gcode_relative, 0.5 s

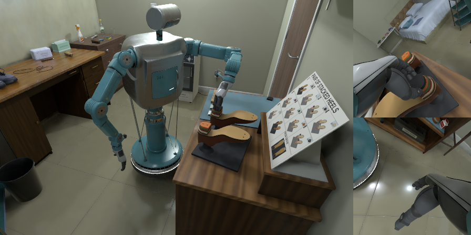R 107 -384 426, -49 -14 -86, 86 4 -50, 96, tips 15 -12 123, 21 106 124, 4 106 125. L 559 58 922, 0 -1 -100, -37 93 -1, 36, tips 16 -19 125, 24 -70 125, 7 -69 125. Base. Camera 1152 -710 1476, -65 52 -55, 62 78 1

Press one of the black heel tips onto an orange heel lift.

T2 G91 G1 X0.5 Y0.8 Z2.4 A0.0 B0.0 C0.0 S46.3
T2 M100 (thumb) -0.9 17.7 2.1
T2 M100 (index) 0.0 -13.4 1.4
T2 M100 (middle) 0.0 -13.2 1.4
